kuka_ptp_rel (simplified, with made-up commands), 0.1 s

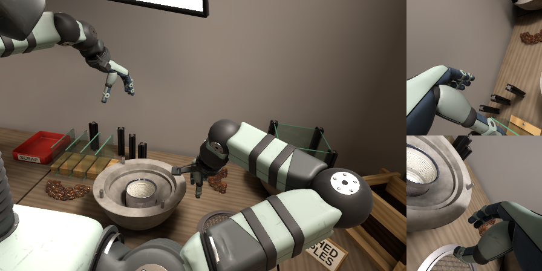R joints 138 64 61 130 65 4 -39, 446 -237 992, 0 -1 -100, 97 26 0, 44, tips 13 11 104, 20 67 105, 5 69 105, -8 33 56. L joints 143 6 45 67 36 -40 -39, 601 34 1162, 1 1 -100, -87 50 0, 81, tips 13 10 103, 18 -89 104, 3 -89 105, -11 -90 102. Torso joints 686. Base. Camera -181 -263 1490, 88 4 -47, 10 -99 11

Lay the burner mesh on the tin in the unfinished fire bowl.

R: PTP_REL {A1 1.09, A2 4.27, A3 -0.92, A4 -1.92, A5 0.82, A6 -1.08, A7 -5.76}
R: GRIP(40.3)
R: SET_thumb({thumb_x 0.0, thumb_y 1.6, thumb_z 0.0})
R: SET_middle({middle_x 0.0, middle_y 1.8, middle_z 0.0})
R: SET_ring({ring_x 0.2, ring_y 0.0, ring_z -1.3})
L: PTP_REL {A1 -0.03, A2 -0.01, A3 -0.02, A4 -0.05, A5 -0.01, A6 -0.02, A7 -0.02}
